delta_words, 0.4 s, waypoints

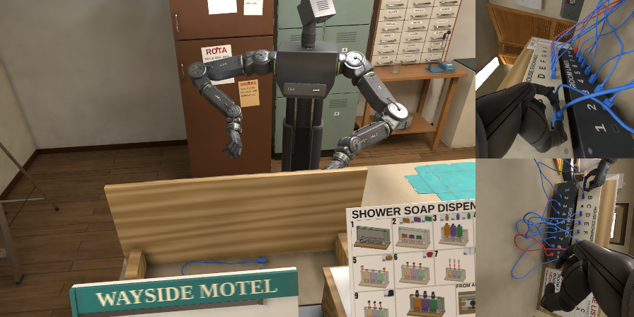R -73 835 1305, -57 68 -46, 62 0 -78, 16, tips 14 19 91, 14 59 91, 5 36 62, -8 34 56, -18 33 50. L 296 820 1027, -3 75 -66, 93 26 24, 5, tips 15 -25 91, 22 -48 92, 6 -38 52, -9 -36 47, -18 -35 42. Base. Camera 1019, -2 54 84, 100 4 0

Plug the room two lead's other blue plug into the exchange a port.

R right 0t500499500i500500500m500500500r500500500l500500500 L away 4 close 5t501488495i496511492m500500500r500500500l500500500 B500500500
